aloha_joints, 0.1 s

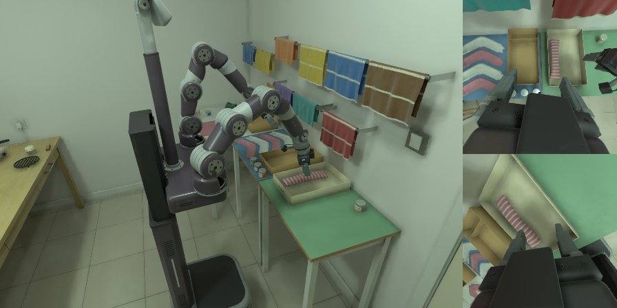R joints -15 43 16 86 -1 16 49, 566 -54 179, 32 8 -94, -50 -83 -25, 62. L joints -2 9 5 128 -3 1 -8, 486 174 354, 61 -2 -80, -19 -98 -12, 89. Torso joints 777. Base. Camera -70 -1013 927, 22 83 -50, 95 -29 -6
[-0.036, 0.149, 0.083, 2.240, -0.061, 0.016, -0.132, 0.95, -0.263, 0.747, 0.276, 1.495, -0.016, 0.280, 0.854, 0.66, 0.777, 0.000, 0.000, 0.000]

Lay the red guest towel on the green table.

[-0.053, 0.191, 0.131, 2.224, 0.007, -0.116, -0.312, 0.92, -0.247, 0.700, 0.328, 1.562, -0.012, 0.082, 0.910, 0.66, 0.777, 0.000, 0.000, 0.000]
